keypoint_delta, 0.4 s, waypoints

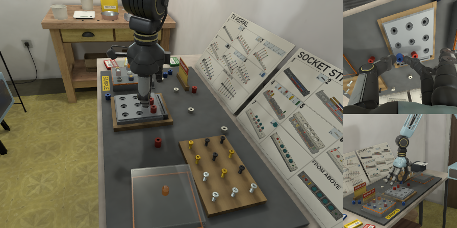R -49 373 556, 1 100 5, 4 -5 100, 15, tips 0 -21 176, 30 108 170, 0 18 178, -30 109 170. Camera 483, 5 61 79, 100 -7 0

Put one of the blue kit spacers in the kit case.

R479518497500499515497501485t500506498i500500500m500491497r500500500
